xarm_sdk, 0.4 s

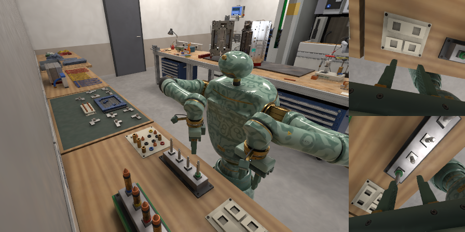R 440 78 187, 1 1 -100, -59 -80 -1, 41. L 423 340 208, 0 -1 -100, 1 -100 1, 40. Base. Camera 865 565 700, -49 -73 -48, -82 57 -2
right.set_servo_cartesian([439.8, 78.1, 186.7, -179.3, -0.4, -36.4])
right.set_gripper_position(315)
left.set_servo_cartesian([423.3, 339.9, 208.1, 179.4, 0.1, 0.4])
left.set_gripper_position(312)
base.move(0.0, 0.0, 0.0)

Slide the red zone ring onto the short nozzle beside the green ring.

right.set_servo_cartesian([432.1, -28.2, 183.3, -179.6, -0.1, -40.8])
left.set_servo_cartesian([423.8, 339.2, 208.6, 179.4, 0.1, 0.4])
base.move(0.1, 0.0, 0.0)
